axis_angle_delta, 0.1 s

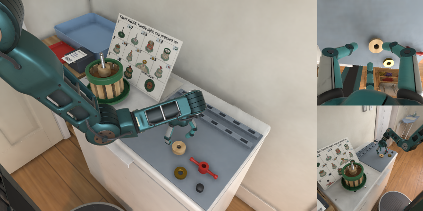R 473 -54 83, 0 1 -100, -20 -98 -1, 68, tips 0 -42 152, 36 21 152, -36 21 152. Base. Camera 88 -459 789, 42 57 -71, 81 -59 1

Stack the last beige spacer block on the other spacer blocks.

position: -0.1 -1.9 -1.9; rotation: -0.93 -0.35 -0.10 0.5; gripper: 6.7; thumb: 0.0 0.0 0.0; index: 0.0 0.0 0.0; middle: 0.0 0.0 0.0
base: 0.0 0.0 0.0
